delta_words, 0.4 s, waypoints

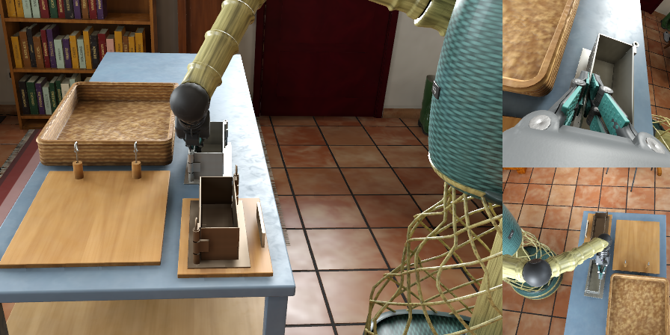R -123 574 1266, -2 72 69, 100 -1 3, 5. Camera 1459, 2 45 89, 100 -4 0

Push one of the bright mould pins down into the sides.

R up 1 near 1 tipaway 0 open 25
